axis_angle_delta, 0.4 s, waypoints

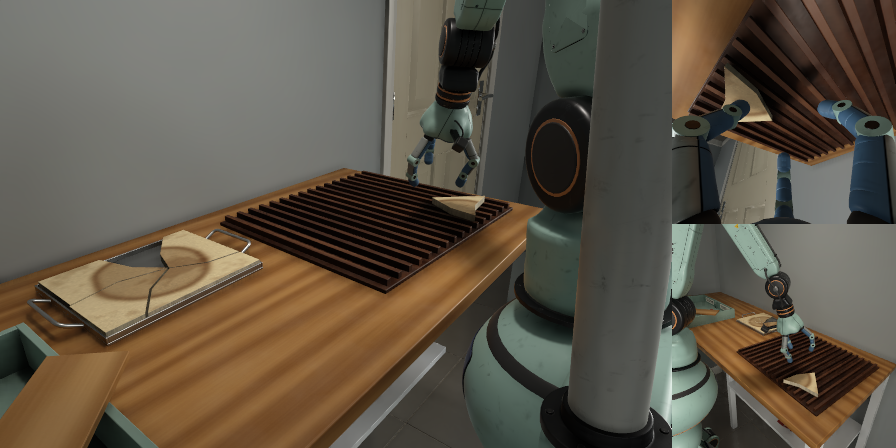R 304 -267 1011, 24 -20 -95, 95 23 20, 86, tips 0 -51 147, 44 26 146, -44 25 146. Base. Camera -92 547 1261, 58 -73 -38, -79 -62 -1

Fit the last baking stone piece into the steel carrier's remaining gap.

position: -3.6 -5.9 -0.4; rotation: -0.52 0.42 -0.74 3.9; gripper: 8.6; thumb: 0.0 0.0 0.0; index: 0.0 0.0 0.0; middle: -0.1 0.0 0.0
base: 0.0 0.0 0.0
